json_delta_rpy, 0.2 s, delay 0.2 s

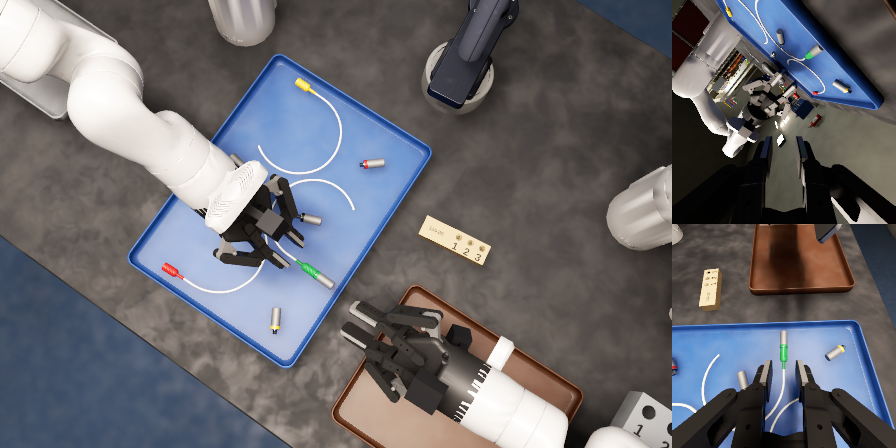R 350 -97 76, 8 65 -75, 99 -12 0, 27. L 397 48 145, -7 -98 -19, 77 7 -64, 26. Camera 453 24 953, -18 -8 -98, -48 88 2

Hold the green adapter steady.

{"right": {"position": {"x": 1.1, "y": 10.3, "z": -15.9}}, "left": {"position": {"x": -0.4, "y": 0.0, "z": 0.3}, "rotation": {"roll": 1.1, "pitch": 9.4, "yaw": 1.9}}}
